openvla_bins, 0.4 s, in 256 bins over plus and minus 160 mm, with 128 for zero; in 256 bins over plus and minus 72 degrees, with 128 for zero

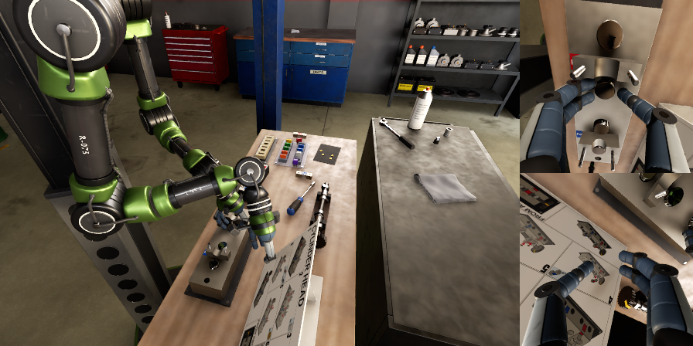R 8 213 733, 2 79 62, -40 -56 73, 36, tips 0 -27 145, 12 26 147, -12 26 147. L -96 181 923, -2 77 64, 96 19 -20, 31, tips 0 24 145, 12 -24 147, -12 -24 147. Base. Camera 1599, -2 -79 -62

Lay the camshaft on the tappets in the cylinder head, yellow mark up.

133 114 134 132 119 123 71 128 128 128 128 128 128 128 128 128 136 97 102 126 121 119 73 128 130 129 128 126 128 128 126 128 128 128 128
